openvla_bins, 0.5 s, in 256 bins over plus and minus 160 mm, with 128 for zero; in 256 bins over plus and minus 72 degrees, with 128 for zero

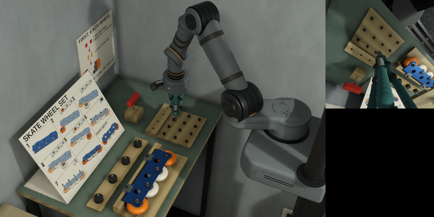R 52 16 1809, 1 72 69, 84 37 -40, 7. Base. Camera 1304, 1 -75 -66

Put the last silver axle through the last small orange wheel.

114 165 70 126 103 106 0 128 128 128
